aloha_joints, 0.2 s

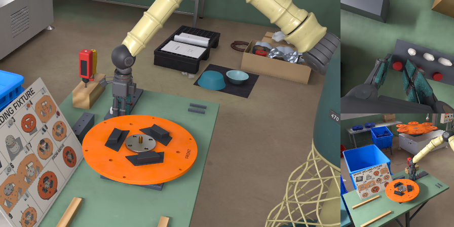R joints 136 37 1 95 -41 -43 46, 734 -522 37, 0 0 -100, -65 -76 -1, 38. Torso joints 577. Base. Camera 1308 813 911, -44 -74 -51, -88 46 9
[2.378, 0.647, 0.021, 1.659, -0.716, -0.747, 0.803, 0.34, 0.577, 0.000, 0.000, 0.000]

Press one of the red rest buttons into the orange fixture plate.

[2.377, 0.648, 0.022, 1.657, -0.716, -0.747, 0.801, 0.00, 0.577, 0.000, 0.000, 0.000]
